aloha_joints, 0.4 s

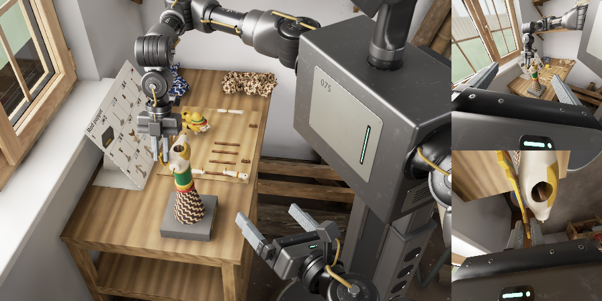R joints 85 68 -85 126 -71 -2 93, 442 -339 1080, 20 28 -94, -81 59 0, 16. L joints 35 53 -14 139 -44 20 -116, 379 128 1304, 7 -100 -7, -92 -4 -39, 110. Torso joints 871. Base. Camera 641 552 1941, -29 -66 -69, -90 44 -5
[0.607, 0.918, -0.249, 2.432, -0.771, 0.345, -2.024, 1.00, 1.482, 1.194, -1.486, 2.201, -1.239, -0.042, 1.620, 0.15, 0.871, 0.000, 0.000, 0.000]

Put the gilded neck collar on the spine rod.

[0.607, 0.919, -0.248, 2.433, -0.770, 0.345, -2.024, 1.00, 1.493, 1.201, -1.480, 2.209, -1.250, -0.030, 1.626, 0.23, 0.871, 0.000, 0.000, 0.000]
